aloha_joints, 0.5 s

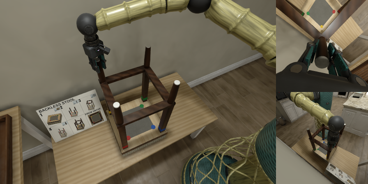R joints 109 38 61 66 111 81 -122, 937 -368 618, 1 0 -100, 59 81 0, 31. Torso joints 737. Base. Camera 688 198 1181, 4 -59 -80, -100 -8 1
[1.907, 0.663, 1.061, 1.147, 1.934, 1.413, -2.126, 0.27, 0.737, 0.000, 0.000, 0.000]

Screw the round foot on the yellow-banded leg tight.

[1.955, 0.635, 0.954, 1.144, 2.011, 1.370, -1.118, 0.24, 0.737, 0.000, 0.000, 0.000]
